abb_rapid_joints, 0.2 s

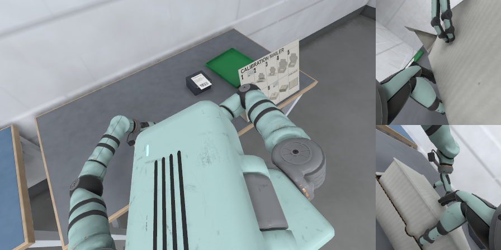R joints 73 38 -94 124 43 -98 132, 408 -21 108, 20 5 -98, 95 24 20, 81, tips 13 -9 104, 18 87 105, 4 88 105. L joints 61 24 -56 55 116 -66 -46, 546 15 55, 0 -10 -99, -4 99 -10, 60, tips 12 -4 105, 16 -76 106, 4 -78 105. Torso joints 280. Base. Camera 42 44 842, 49 -22 -84, -47 -88 -5
T_ROB_R: MoveAbsJ [73.2,37.5,-93.5,123.7,42.8,-98.0,131.9], vmax, fine, tool0;
T_ROB_R: g_MoveTo 80.6;
T_ROB_R: Set_thumb [13.4,-8.8,103.8];
T_ROB_R: Set_index [17.6,86.7,104.7];
T_ROB_R: Set_middle [3.7,88.4,105.3];
T_ROB_L: MoveAbsJ [61.4,23.5,-55.7,55.4,115.7,-66.1,-45.5], vmax, fine, tool0;
T_ROB_L: g_MoveTo 60.4;
T_ROB_L: Set_thumb [11.8,-4.3,104.9];
T_ROB_L: Set_index [16.3,-76.5,105.9];
T_ROB_L: Set_middle [3.8,-78.1,105.4];
Set_torso [280.4];
Set_base [0.0,0.0,0.0];

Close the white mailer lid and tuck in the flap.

T_ROB_R: MoveAbsJ [74.7,37.2,-92.3,122.3,51.3,-95.3,128.4], vmax, fine, tool0;
T_ROB_R: g_MoveTo 74.5;
T_ROB_R: Set_thumb [12.2,-5.6,104.8];
T_ROB_R: Set_index [17.7,76.7,107.0];
T_ROB_R: Set_middle [4.1,86.8,105.6];
T_ROB_L: MoveAbsJ [61.3,23.7,-55.8,56.0,115.4,-65.9,-45.3], vmax, fine, tool0;
T_ROB_L: g_MoveTo 62.1;
T_ROB_L: Set_thumb [12.8,-2.3,104.9];
T_ROB_L: Set_index [17.3,-77.1,105.9];
T_ROB_L: Set_middle [3.8,-77.8,105.4];
